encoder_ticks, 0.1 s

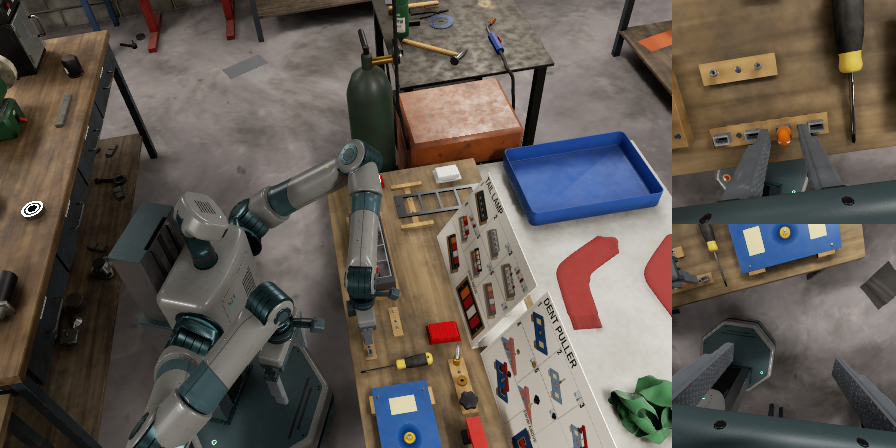R joints 148 48 -101 100 -44 115 -122, 417 -300 346, 0 0 -100, 0 -100 0, 128. L joints 126 13 -114 110 120 -67 105, 496 -3 42, 0 0 -100, 38 -93 0, 36. Torso joints 527. Base. Camera 805 -856 1541, -25 62 -75, 96 26 -11
3736,2597,902,3182,1542,3357,663,128,3477,2200,749,3295,3413,1287,3238,36,527,0,0,2048

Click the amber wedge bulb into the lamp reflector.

3736,2597,902,3182,1542,3357,663,128,3477,2201,749,3295,3412,1288,3238,0,527,0,0,2048
